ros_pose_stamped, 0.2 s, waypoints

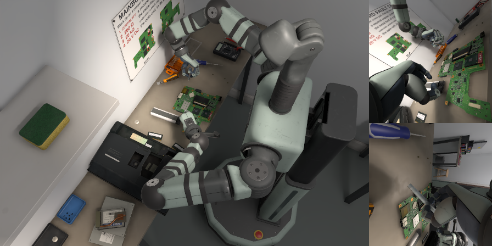R 427 -279 824, 0 58 -82, -99 -11 -8, 1, tips 15 29 90, 16 47 91, 5 37 55, -9 35 49. L 370 -61 819, 25 -33 -91, -56 72 -42, 6, tips 15 -26 90, 15 -53 91, 5 -36 63, -8 -34 56. Base. Camera 153 550 1971, 17 -45 -87, -95 -30 -4
right_pose: {position: {x: 0.4268, y: -0.2794, z: 0.8239}, orientation: {x: -0.720, y: 0.624, z: 0.199, w: 0.229}}
right_gripper: {position: 0.0005}
right_thumb: {thumb_x: 0.0147, thumb_y: 0.0286, thumb_z: 0.0901}
right_index: {index_x: 0.0158, index_y: 0.0466, index_z: 0.0913}
right_middle: {middle_x: 0.0054, middle_y: 0.0368, middle_z: 0.0551}
right_ring: {ring_x: -0.0085, ring_y: 0.0352, ring_z: 0.0493}
left_pose: {position: {x: 0.3702, y: -0.0614, z: 0.8187}, orientation: {x: -0.318, y: 0.924, z: -0.202, w: 0.067}}
left_gripper: {position: 0.0056}
left_thumb: {thumb_x: 0.0147, thumb_y: -0.0264, thumb_z: 0.0904}
left_index: {index_x: 0.0148, index_y: -0.0527, index_z: 0.0914}
left_middle: {middle_x: 0.0052, middle_y: -0.0365, middle_z: 0.0628}
left_ring: {ring_x: -0.0081, ring_y: -0.0340, ring_z: 0.0559}
base: {forward: 0.0000, left: 0.0000, turn_left: 0.000}

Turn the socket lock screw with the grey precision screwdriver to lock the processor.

right_pose: {position: {x: 0.4219, y: -0.2520, z: 0.8301}, orientation: {x: -0.753, y: 0.518, z: 0.260, w: 0.311}}
right_gripper: {position: 0.0000}
right_thumb: {thumb_x: 0.0153, thumb_y: 0.0315, thumb_z: 0.0889}
right_index: {index_x: 0.0166, index_y: 0.0434, index_z: 0.0899}
right_middle: {middle_x: 0.0054, middle_y: 0.0368, middle_z: 0.0559}
right_ring: {ring_x: -0.0085, ring_y: 0.0352, ring_z: 0.0492}
left_pose: {position: {x: 0.3699, y: -0.0609, z: 0.8190}, orientation: {x: -0.317, y: 0.924, z: -0.201, w: 0.067}}
left_gripper: {position: 0.0057}
left_thumb: {thumb_x: 0.0146, thumb_y: -0.0263, thumb_z: 0.0908}
left_index: {index_x: 0.0150, index_y: -0.0521, index_z: 0.0922}
left_middle: {middle_x: 0.0052, middle_y: -0.0373, middle_z: 0.0625}
left_ring: {ring_x: -0.0081, ring_y: -0.0337, ring_z: 0.0563}
base: {forward: 0.0000, left: 0.0001, turn_left: 0.000}
